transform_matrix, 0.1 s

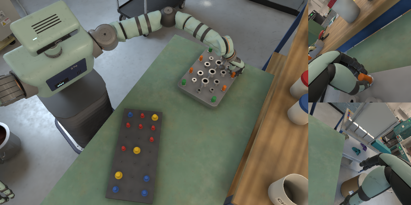R 508 -324 334, 0 0 -100, 98 -21 0, 81, tips 13 -10 103, 18 89 104, 3 90 105. L 621 626 59, 0 3 -100, -71 -71 -2, 9, tips 12 -27 104, 21 -49 105, 5 -48 104. Base. Camera 845 -125 908, -37 35 -86, 68 74 1
right matrix: 0.209 0.978 0.000 0.508 0.978 -0.209 0.000 -0.324 0.000 0.000 -1.000 0.334; gripper: 0.081; thumb: 0.013 -0.010 0.103; index: 0.018 0.089 0.104; middle: 0.003 0.090 0.105
left matrix: 0.708 -0.707 -0.002 0.621 -0.706 -0.707 0.030 0.626 -0.022 -0.020 -1.000 0.059; gripper: 0.009; thumb: 0.012 -0.027 0.104; index: 0.021 -0.049 0.105; middle: 0.005 -0.048 0.104
base: 0.000 0.000 0.000

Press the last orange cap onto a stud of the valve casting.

right matrix: 0.209 0.978 0.000 0.508 0.978 -0.209 0.001 -0.323 0.001 0.000 -1.000 0.334
left matrix: 0.708 -0.706 -0.001 0.620 -0.706 -0.707 0.029 0.626 -0.021 -0.020 -1.000 0.070; gripper: 0.012; thumb: 0.012 -0.026 0.104; index: 0.021 -0.052 0.105; middle: 0.004 -0.050 0.104
